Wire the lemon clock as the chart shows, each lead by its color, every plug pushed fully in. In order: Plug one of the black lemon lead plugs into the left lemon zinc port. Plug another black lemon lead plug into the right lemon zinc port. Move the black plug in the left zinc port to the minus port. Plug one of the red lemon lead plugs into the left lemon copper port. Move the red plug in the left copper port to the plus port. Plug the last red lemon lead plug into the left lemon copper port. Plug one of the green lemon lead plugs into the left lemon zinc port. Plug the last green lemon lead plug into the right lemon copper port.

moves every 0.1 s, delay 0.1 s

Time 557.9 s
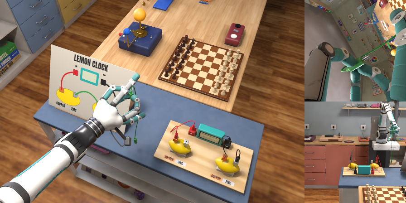C552 R486657381564500577424509564009t500488632i588471645m507510631r493511632l405469643e426603249

hold
hold
hold
hold
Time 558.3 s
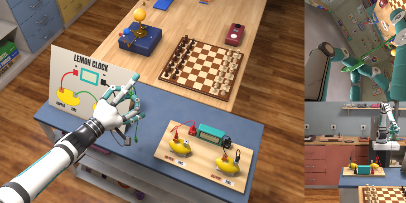C552 R486657381564500577424509564009t500488632i588471645m507510632r493511632l405469643e426603249

hold
hold
hold
hold
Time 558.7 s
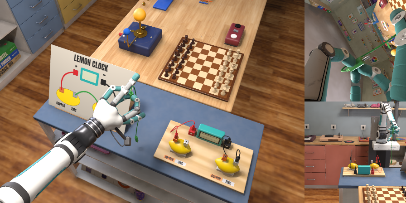C552 R486657381564500577424509564009t500488632i588471645m507510632r493511632l405469643e426603249

hold
hold
hold
Rm497486488r502486489
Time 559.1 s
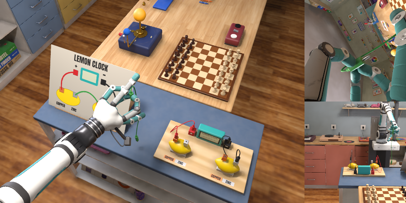C552 R486657381564500577424509564009t500488632i588471645m507510632r493511632l405469643e426603249

hold
hold
hold
hold
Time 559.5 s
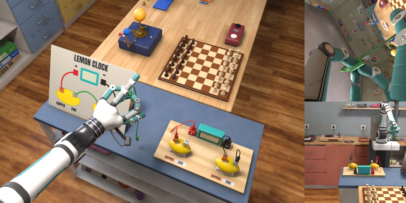C552 R486657381564500577424509564009t500488632i588471645m507510632r493511632l405469643e426603249

hold
hold
R499499499
R496500500
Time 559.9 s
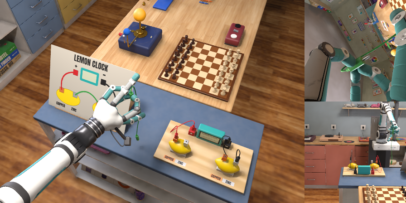C552 R486657381564500577424509564009t500488632i588471645m507510632r493511632l405469643e426603249

R493500501
R491501501
R489501502
R487502503
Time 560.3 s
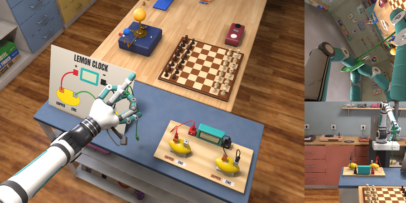C552 R482657382564500577424509564009t500488632i588471645m507510632r493511632l405469643e426603249

R484503504
R481505504
R479511504
R481518504m498486489r501486490
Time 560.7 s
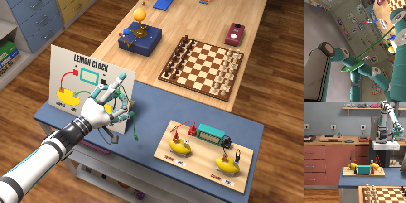C552 R473660385564500577424509564009t500488632i588471645m507510632r493511632l405469643e425604252

R489529501
R499537498
R511532493500499498500
R521521490499499497500
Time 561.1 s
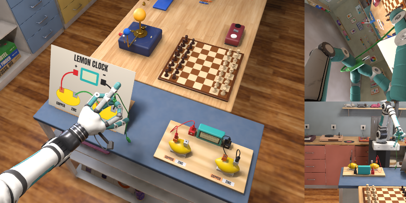C552 R471673385564500577424509564009t500488632i588471645m507510632r493511632l405469643e425605259

R526511487500499497500
R527506486501498496500
R527504487501497496500
R527503487501496496500
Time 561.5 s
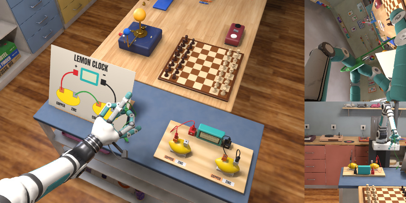C552 R482677380562496579422514562009t500488632i588471645m507510632r492511632l405469643e428606262

R528501487502496496500
R528501486503495496500
R528501486503494497500
R528500486502493498500
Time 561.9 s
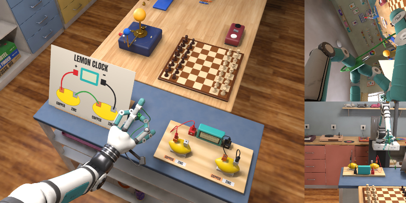C552 R493678375556490583419517556009t500488632i588471645m507510632r492511632l405469643e433606262

R528500486502493498500
R529501486502493498500
R529504486501492499500
R529507487500490500500
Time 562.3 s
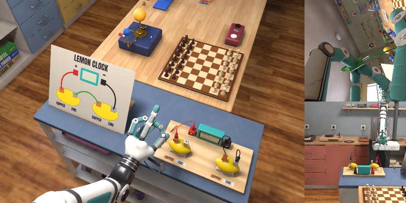C552 R506679369544487589413518546009t500488632i588471645m507510632r492511632l405469643e441608262

R528515488499488501500
R527524488497487503500
R526532489496485505500
R525537489495483506500
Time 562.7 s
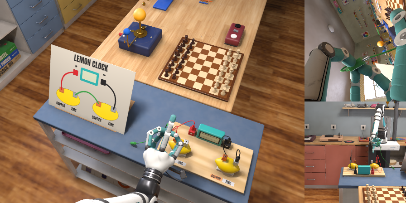C552 R516687365530491595406516531009t500488632i588471645m507510632r492511632l405469643e450611264

R525540492494484506500
R526538495495486505500
R526533502497491503500
R525527509
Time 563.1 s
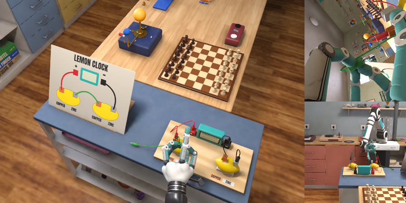C552 R527704363508499600401509509009t500488632i588471645m507510632r492511632l405469643e469621268

R517517518499499500500
R510510523
R504505523
R501503519
